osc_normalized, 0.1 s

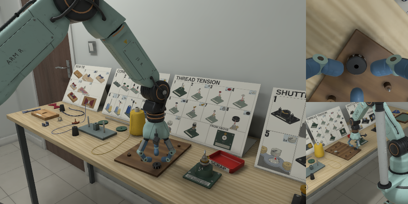R 481 -27 40, -1 -1 -100, -34 94 0, 38, tips 0 -27 132, 24 13 132, -24 13 132. Camera 20 -564 459, 62 74 -28, 76 -65 -2

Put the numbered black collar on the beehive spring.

[0.001, 0.001, -0.018, 0.000, 0.000, 0.000, 0.46, 0.000, 0.000, 0.000, 0.000, 0.000, 0.000, 0.000, 0.000, 0.000]
